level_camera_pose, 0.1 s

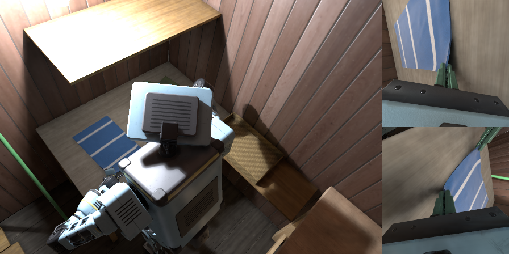R -130 1409 811, -61 72 -33, -68 -69 -24, 3. L -295 1412 644, -20 76 62, 28 65 -70, 3. Base. Camera 1446, 9 81 58, 99 -11 0
R467852453439572467432431476003 L426853411480576562528565430003 B500500500

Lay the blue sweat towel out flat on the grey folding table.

R469854451438573471432432472005 L427854410479577560526564428000
